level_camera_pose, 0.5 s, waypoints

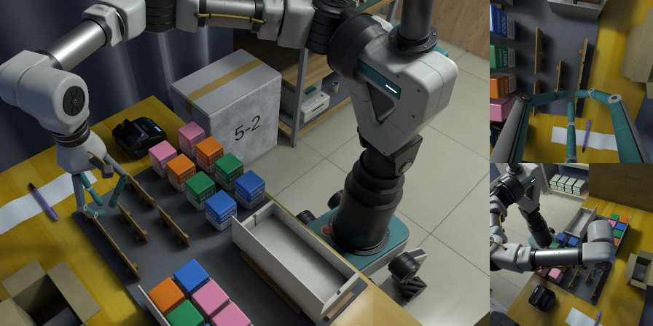R -295 699 500, 0 100 0, -94 0 -34, 15, tips 0 -13 200, 12 7 200, -12 7 200. Base. Camera 822, 0 75 66, 100 1 0
R426675375500600500406500466015t500500500i500500500m500500500 B500500500

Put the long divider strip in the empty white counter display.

R421680372500600500425500434015
